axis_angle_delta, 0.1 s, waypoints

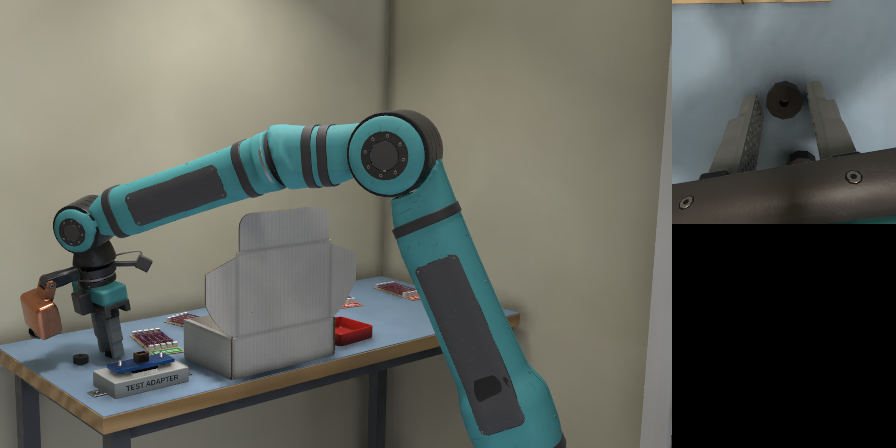R 809 -108 19, -10 -14 -98, -83 56 0, 34. Camera 77 1273 498, 23 -96 -17, -97 -24 2

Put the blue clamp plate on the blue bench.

position: -0.6 0.6 3.6; rotation: 0.01 -0.23 0.97 0.6
